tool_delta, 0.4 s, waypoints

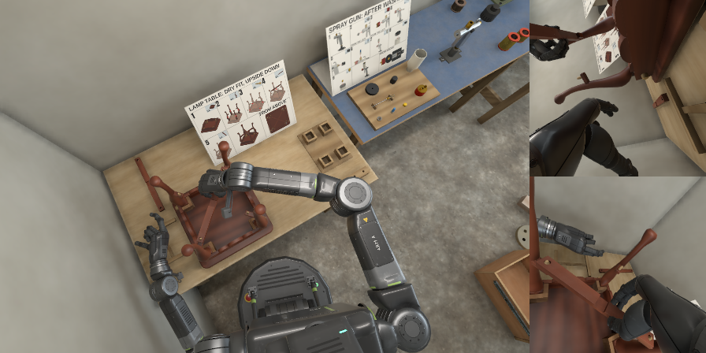R -171 949 248, 0 100 -2, -98 0 21, 16, tips 15 28 124, 24 60 126, 7 59 126, -10 42 56, -22 42 51. L -427 1049 141, -79 24 56, -51 24 -83, 96, tips 15 12 123, 23 -106 124, 6 -104 126, -10 -41 66, -21 -39 59. Base. Camera 1181, 0 95 31, 100 0 0

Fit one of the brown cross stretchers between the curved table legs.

R500500501500500500498t501499500i500500500r500500500l500500501 L500500500t500500500i500500500m500498500r500500500l500500499 B500500500
